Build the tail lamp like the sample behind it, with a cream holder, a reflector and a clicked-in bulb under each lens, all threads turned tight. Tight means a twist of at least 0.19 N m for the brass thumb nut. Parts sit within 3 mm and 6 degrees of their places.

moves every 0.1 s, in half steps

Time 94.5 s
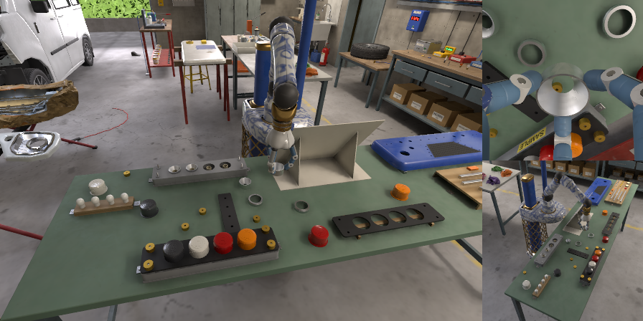C535 R533631431500600501551500414044t500471646i526515646m474515646e539535506

R414500518500466500500e453498515
R412500536499468501500
R412498553499470501500
R422498572501472501500
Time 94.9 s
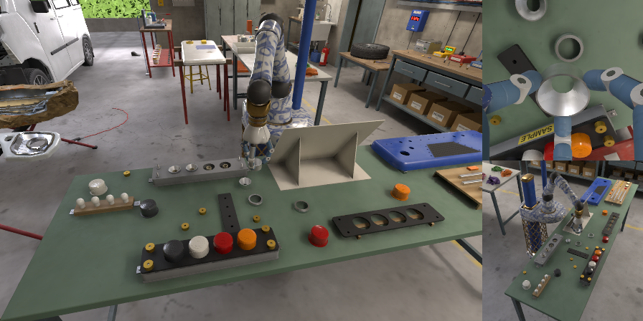C535 R514631440500600499570499429044t500471646i526515646m474515646e530533511

R430498583501474501500
R439500589501472501500
R444500589503470500500
R450500586503468500500
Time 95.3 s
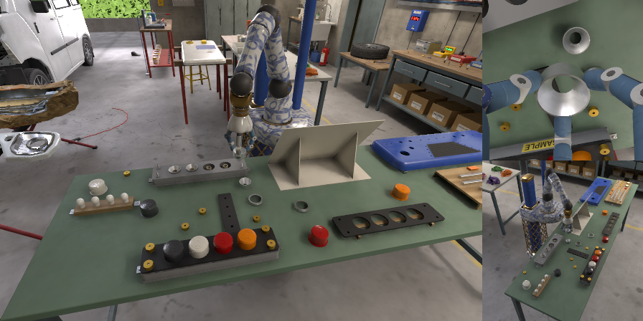C535 R501631459500600500583500445044t500471646i526515646m474515646e527528523

R454500579503468500500
R463504565500466500500
R469510554500466500500
R466530556501476501500
